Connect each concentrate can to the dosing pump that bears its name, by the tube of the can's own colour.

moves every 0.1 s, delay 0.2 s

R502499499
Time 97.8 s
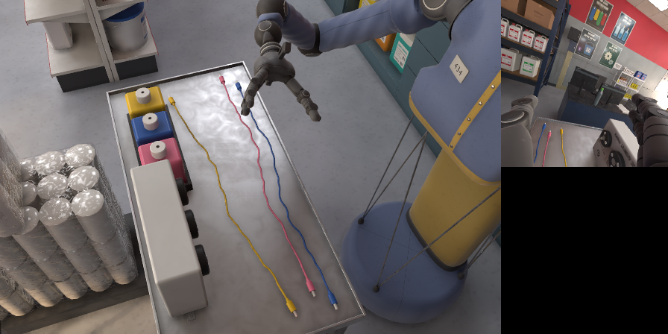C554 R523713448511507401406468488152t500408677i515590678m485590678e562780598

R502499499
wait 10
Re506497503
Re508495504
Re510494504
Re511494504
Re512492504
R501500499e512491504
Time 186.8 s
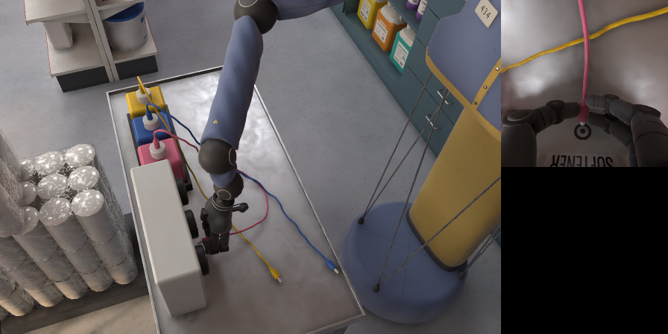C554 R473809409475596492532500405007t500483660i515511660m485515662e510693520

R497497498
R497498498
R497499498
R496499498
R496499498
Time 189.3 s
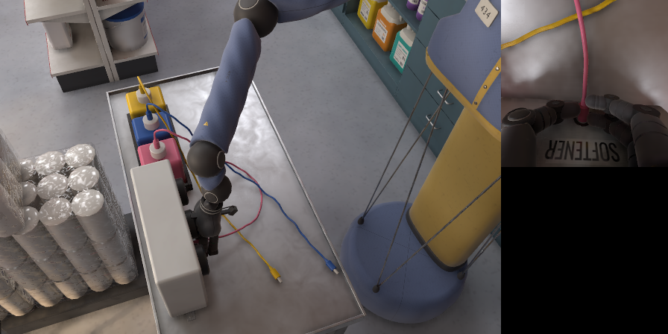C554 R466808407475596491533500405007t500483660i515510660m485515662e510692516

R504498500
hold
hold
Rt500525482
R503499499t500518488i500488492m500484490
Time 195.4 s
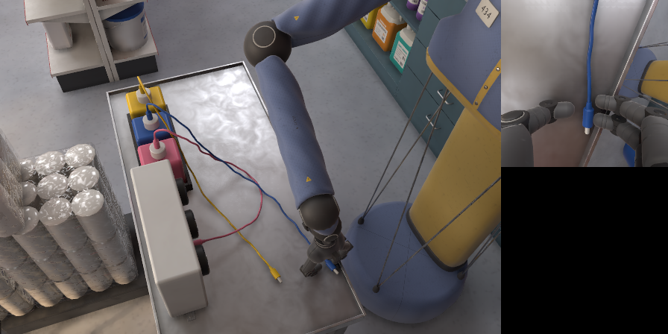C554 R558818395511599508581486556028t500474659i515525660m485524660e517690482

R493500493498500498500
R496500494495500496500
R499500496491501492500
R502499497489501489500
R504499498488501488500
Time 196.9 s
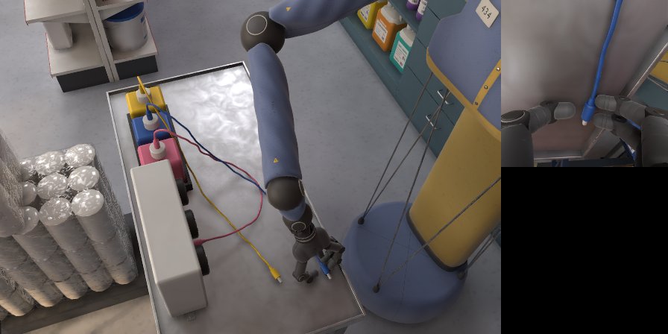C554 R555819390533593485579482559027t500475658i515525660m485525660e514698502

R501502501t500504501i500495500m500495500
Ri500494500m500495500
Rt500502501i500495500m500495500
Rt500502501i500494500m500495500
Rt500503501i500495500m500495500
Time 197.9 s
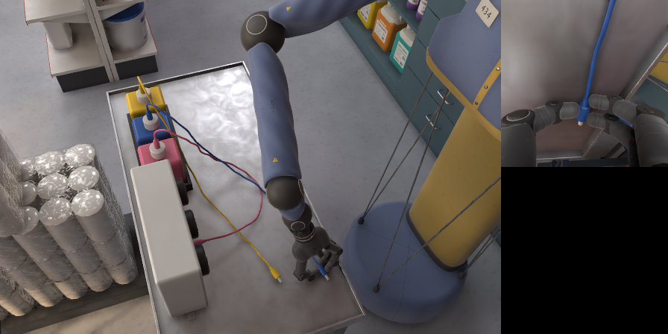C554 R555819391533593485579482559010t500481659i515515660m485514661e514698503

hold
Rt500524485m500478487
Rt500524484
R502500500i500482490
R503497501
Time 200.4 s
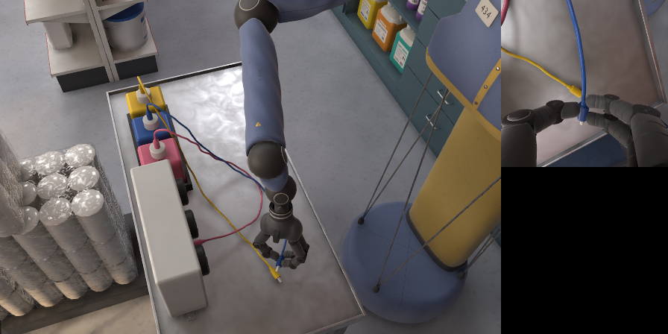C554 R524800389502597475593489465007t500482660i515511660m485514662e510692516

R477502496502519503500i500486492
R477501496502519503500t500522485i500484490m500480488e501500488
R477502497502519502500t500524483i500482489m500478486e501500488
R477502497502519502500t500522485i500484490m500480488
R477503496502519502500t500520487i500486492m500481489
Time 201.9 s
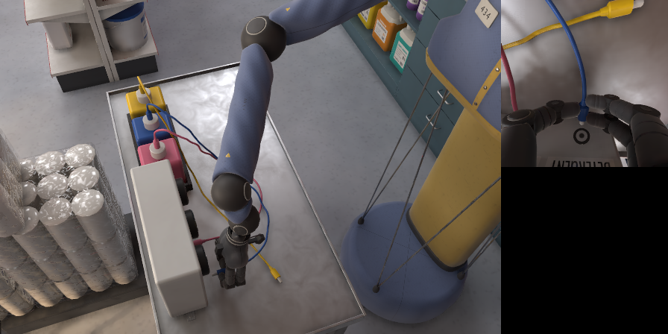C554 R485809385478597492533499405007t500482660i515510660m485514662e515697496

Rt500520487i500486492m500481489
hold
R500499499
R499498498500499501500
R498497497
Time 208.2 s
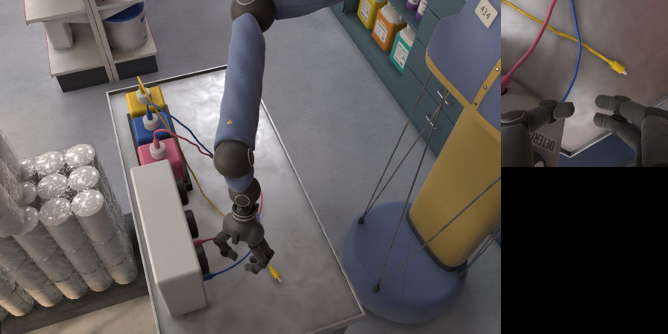C554 R500796386498597475592492462029t500474658i515525660m485525660e508686512

R515504501500481498500e500497496
R515504501500481498500e500496493
R515504501499482498500e499495493
R515505501499482498500e500498493
R515505501499481498500
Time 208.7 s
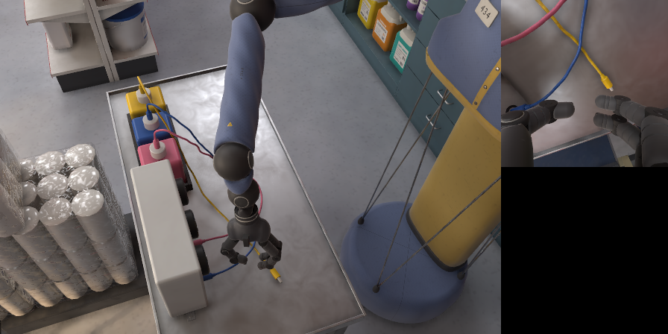C554 R507799387510596476599488496029t500474658i515525660m485525660e508684511

R514506500500481498500
R515508500500481498500
R516509500499482498500
R516511501499482498500
R516510501499482498500
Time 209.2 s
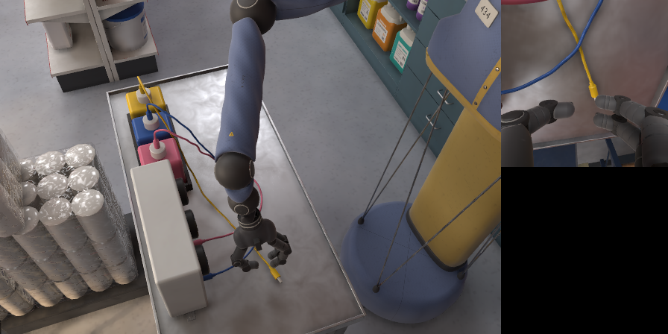C554 R515804388522596481594485531029t500474658i515525660m485525660e508684506

R514509500500483499500
R511508501500486499500
R509505500500490499500
R506503500500494499500
R504500499500497500500
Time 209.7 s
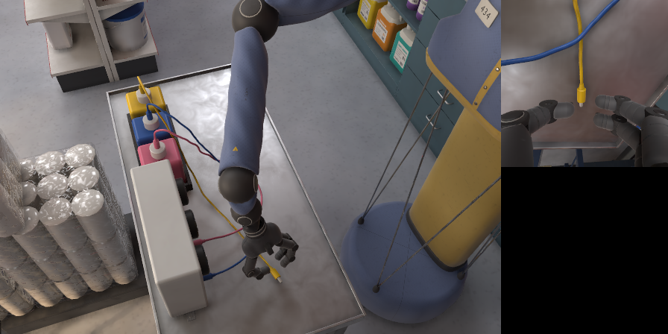C554 R521809388529595487582483555029t500474658i515525660m485525660e509683499

hold
R501499500
hold
hold
R501502499
R501506500
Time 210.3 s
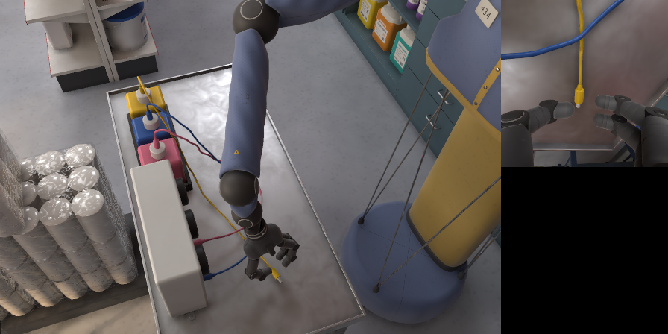C554 R522809388530595488580483558029t500474658i515525660m485525660e510683498

R500511501
R499514501
R499514500500500500500
R500511500
R500509500
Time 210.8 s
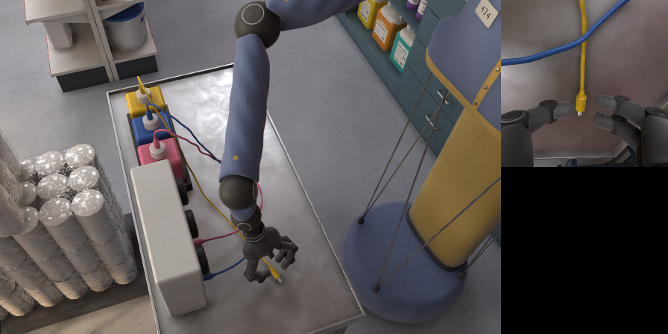C554 R521815389530595488579482558029t500474658i515525660m485525660e511686497

R501507500
R502505500
R501502500
R501501500
hold
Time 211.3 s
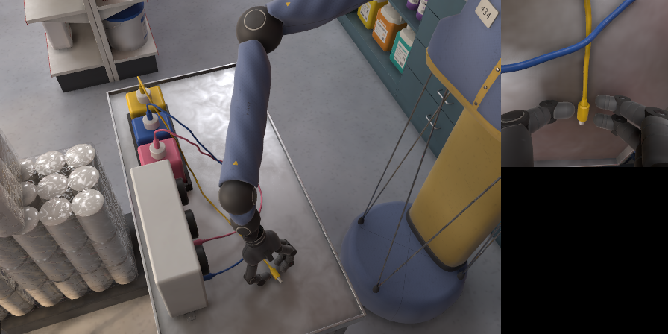C554 R521819389530595488579483558028t500474658i515525660m485525660e512689495

hold
R501501500t500503501i500495499m500496500
R501502500m500495500
Rt500503501i500495500m500495500
R502501501t500502501i500495500m500495500
Rt500502501i500495500m500495500
Rt500502501i500495500m500495500
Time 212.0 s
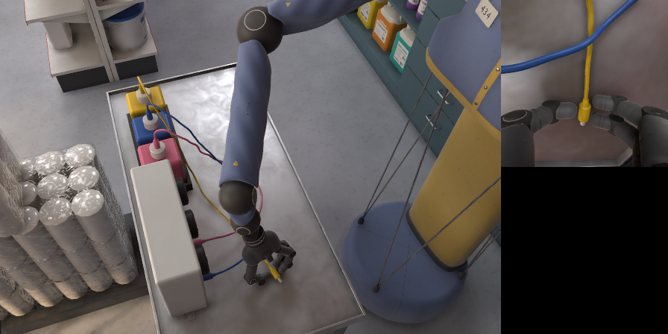C554 R521819389529595488579483558018t500478657i515520660m485520660e512689495

Rt500502501i500495500m500495500
Rt500503501i500495500m500495500
Rt500503501i500495500m500499500
Rt500499501i500500501
Rt500508496i500493497m500492496
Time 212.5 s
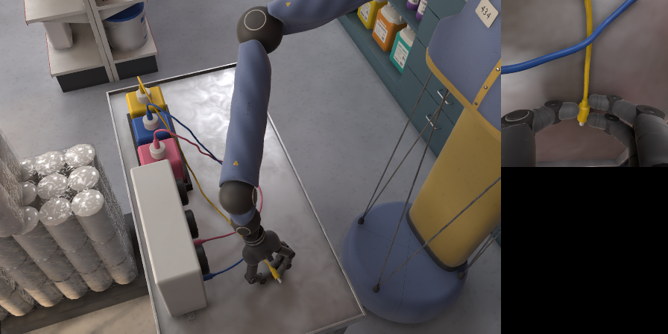C554 R521819389530595488579483558010t500481658i515514660m485514661e512689495

Rt500517490i500486492m500484491
Rt500523485i500481488m500479487
Ri500481489
Rt500523485m500478488
R502498500
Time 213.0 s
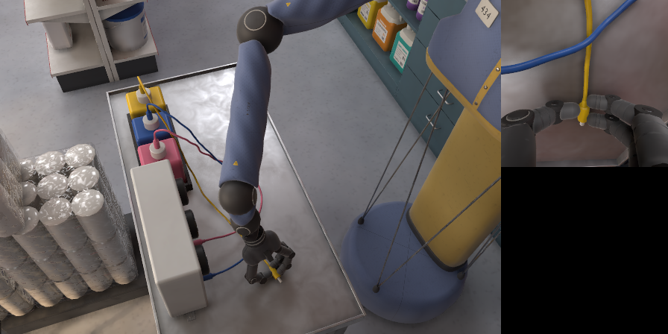C554 R521819389530595488579483558008t500482658i515511659m485515660e512689495

R502494500i500482489
R500488501500501500500i500482490
R498483502500504500500t500520487i500485492m500481490
R496481506500508501500t500518489i500487493m500482491
R494481510500511501500i500486492
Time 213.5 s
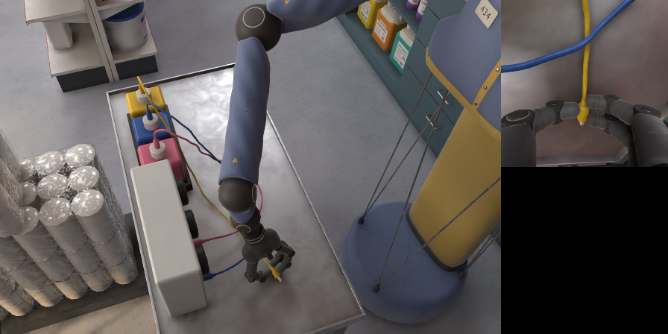C554 R520815389529595487581483556007t500482659i515511660m485514661e511687498

R490483514501515501500t500519488e493493526
R488485515501518501500e494496528
R487485515501519502500
R487485517501519502500
R487485517501519502500t500520487i500485491m500481489
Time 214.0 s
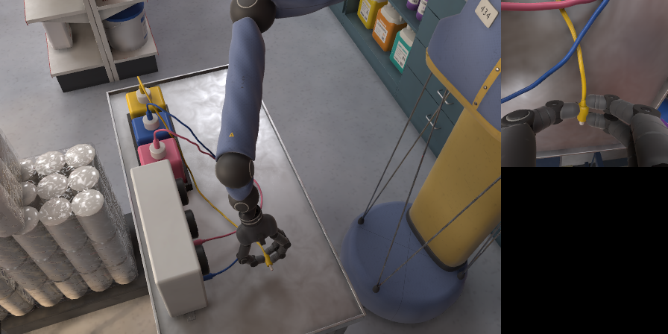C554 R514807396522596480594485531008t500482659i515511660m485514661e507685513

R487485516501519502500
R488487516501519502500t500523485i500483490m500479488
R487488516501519502500t500525483i500482488m500478486
R487492517501519501500t500526482i500481488m500477486
R486495516501519501500
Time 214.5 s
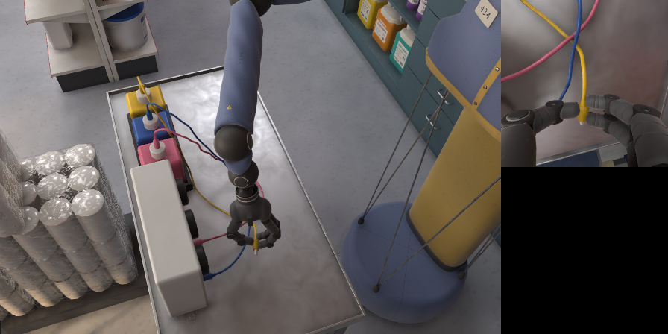C554 R507801404511596476599488499007t500482659i515510660m485514661e506684526

R485499517501520502500i500480488
R484501517501519503500
R484503517501519502500
R485503517501519502500e502503512
R484504518502519502500e502502512
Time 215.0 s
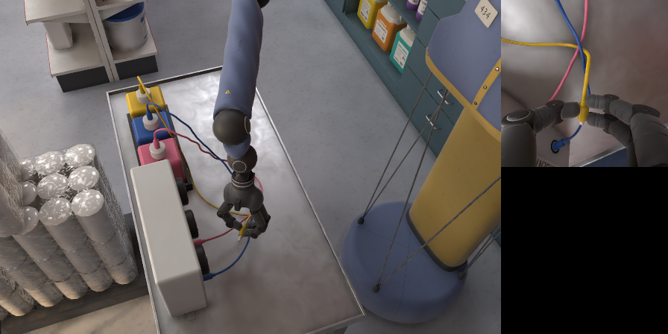C554 R498800413499597475593492464007t500482660i515510660m485514662e507686538

R484503517501519502500e503505510
R485504517501520502500e503505510
R485504517501520502500
R484503517501519502500
R483503517501519503500
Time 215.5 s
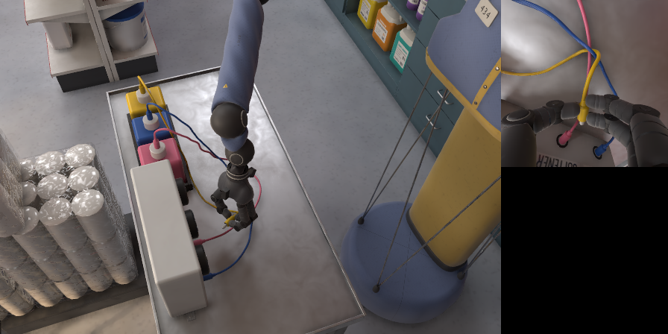C554 R488803424487597480572495430007t500482660i515510660m485514662e509688545

R483504516501518503500
R482505514501517502500
R478506513501515501500
R475507511501513502500
R476508508501511502500
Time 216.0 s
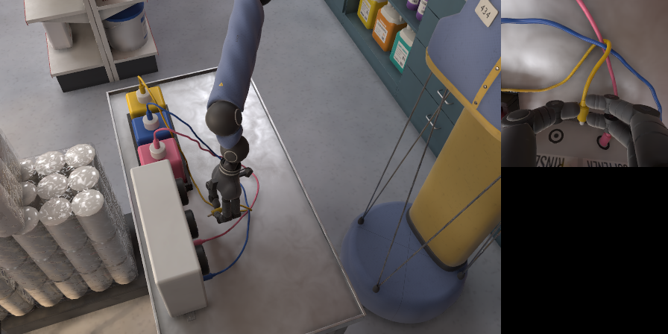C554 R479805432478597486548498412007t500482660i515510660m485514662e510690548

R479508506501509501500
R484505504501506501500
R491502502500503501500
R497500500500501501500
Rt500525483i500481488m500477486
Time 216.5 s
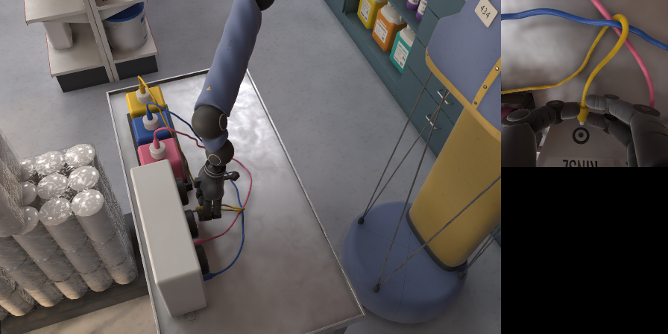C554 R467809436475596491533500405007t500482660i515510660m485514662e510692545

Rt500522486i500484490m500479488
Rt500520488i500485492m500481490
hold
R499498499t500520487i500485491
R498497499
R497497498500499501500
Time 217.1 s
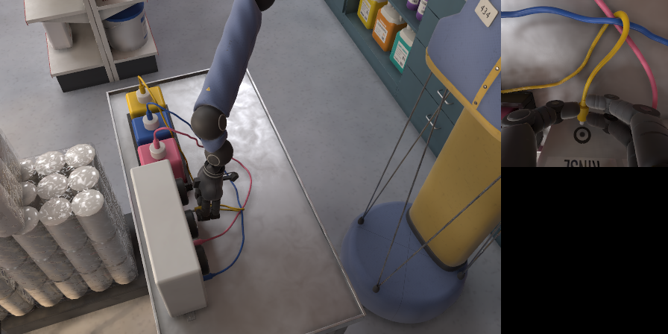C554 R467810436474596491532500405007t500482660i515511661m485514662e510692545

R498497498e499498498
R498497498500499501500e499498498
R497496498e499498499
R498497498500499501500e499498498
R498497498
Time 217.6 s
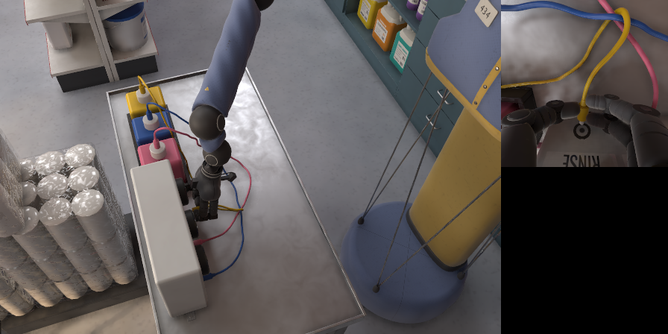C554 R465809435474596491533500406007t500482660i515511661m485514662e510691545

R497497498
R496498498
R496498498
R496499498
R496499498
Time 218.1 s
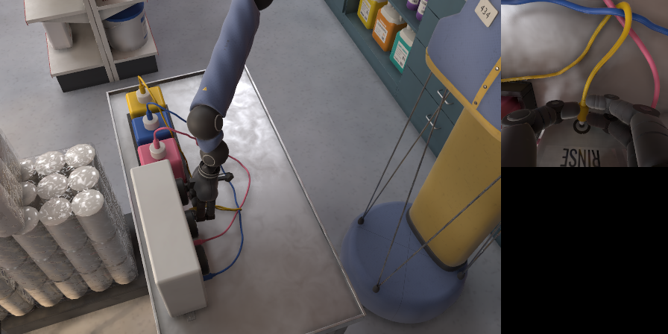C554 R462808434473596490534500406007t500482660i515511661m485514662e510691543

R496498498
R495499498t500522485i500483489m500479487
R495499497t500524483i500481488m500477486
R493499497t500526481i500479487m500475485
R492499497
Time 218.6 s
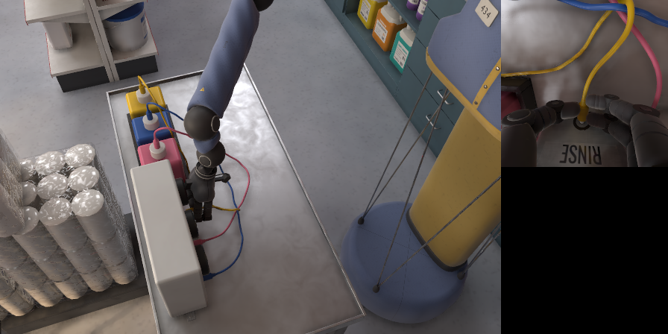C554 R460808434473596490534500406007t500482660i515511661m485514662e509690542

R494499497
R492499497
R491499496
R490499496
R491499496
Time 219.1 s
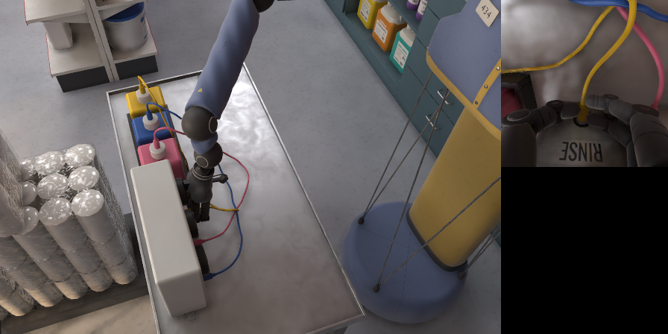C554 R458808433473596490534500406007t500482660i515510661m485514662e509690540

R489499496
R487499495
R485499494499500501500
R500499499500500500500
R500499500500500500500
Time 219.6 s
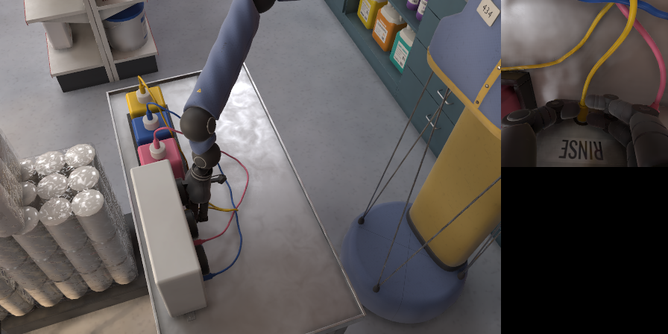C554 R458808433473596491534500406007t500482660i515510660m485514662e509691539

hold
hold
hold
hold
R502499500
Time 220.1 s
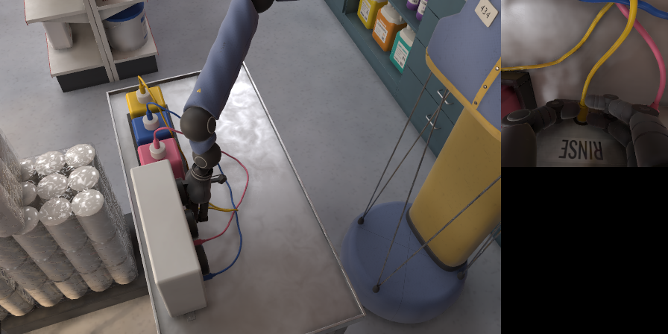C554 R458808433473596490534500406007t500482660i515510661m485514662e509691541

R504499500
R504499500500500500500
hold
hold
R503500500t500524483i500483489m500478486
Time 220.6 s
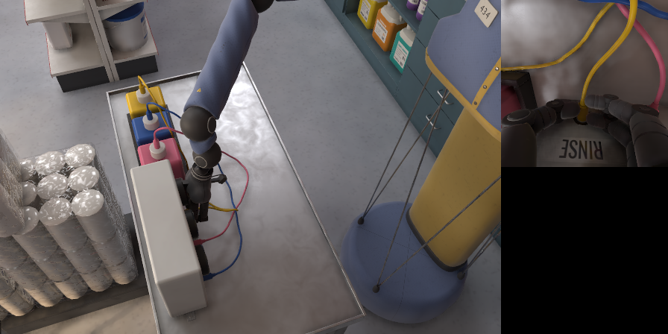C554 R458808433473596490534500406007t500482660i515509661m485514662e509691541

Rt500512491i500495494m500491492
Rt500497497i500510499m500505497
Rt500492499i500515500m500511498
Rt500490500i500515500m500511499
R502497499i500509501
R503496500t500497500i500503500m500503500
R506494501t500501500
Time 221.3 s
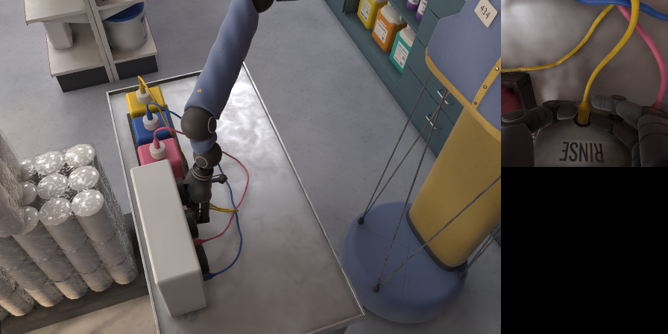C554 R458809433473596490534500406023t500476659i515522660m485522660e509691541

R512489503t500501500i500499500
R516482505500500501500
R522474507499500502500
R526468508499500502500
R530464509499500502500e498485519
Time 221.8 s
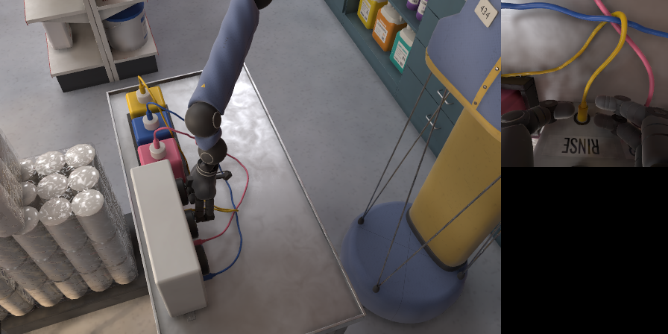C554 R463803435472595490534500406028t500474659i515525660m485525660e509688548

R532460510499501503500
R532459511499501504500
R532459510499501505500
R528464509500501504500e497480510
R525469507500501503500e493469504
